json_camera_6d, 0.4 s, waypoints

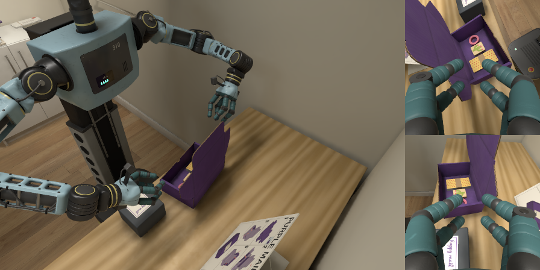R -144 152 780, 64 -4 76, 70 44 -57, 24, tips 18 -20 131, 19 20 131, -19 20 131, -19 -20 131. L 54 -69 965, -40 91 8, -52 -30 80, 24, tips 19 20 131, 19 -20 131, -19 -20 131, -19 20 131. Base. Camera 865, 0 -71 -70
{"right": {"position": [-0.144, 0.152, 0.780], "rotation": [0.311, -0.899, -0.309, 0.700, 0.437, -0.566], "gripper": 0.024, "thumb": [0.018, -0.020, 0.131], "index": [0.019, 0.020, 0.131], "middle": [-0.019, 0.020, 0.131], "ring": [-0.019, -0.020, 0.131]}, "left": {"position": [0.054, -0.069, 0.965], "rotation": [-0.753, -0.276, -0.598, -0.522, -0.303, 0.797], "gripper": 0.024, "thumb": [0.019, 0.020, 0.131], "index": [0.019, -0.020, 0.131], "middle": [-0.019, -0.020, 0.131], "ring": [-0.019, 0.020, 0.131]}, "base": [0.000, 0.000, 0.000]}

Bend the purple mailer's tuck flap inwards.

{"right": {"position": [-0.133, 0.157, 0.775], "rotation": [0.307, -0.862, -0.404, 0.647, 0.500, -0.575], "gripper": 0.024, "thumb": [0.018, -0.021, 0.131], "index": [0.019, 0.021, 0.131], "middle": [-0.019, 0.020, 0.131], "ring": [-0.019, -0.020, 0.131]}, "left": {"position": [0.085, -0.065, 0.910], "rotation": [-0.226, -0.559, -0.798, -0.830, -0.318, 0.458], "gripper": 0.018, "thumb": [0.019, 0.016, 0.131], "index": [0.019, -0.016, 0.131], "middle": [-0.019, -0.016, 0.131], "ring": [-0.019, 0.016, 0.131]}, "base": [0.000, 0.000, 0.001]}
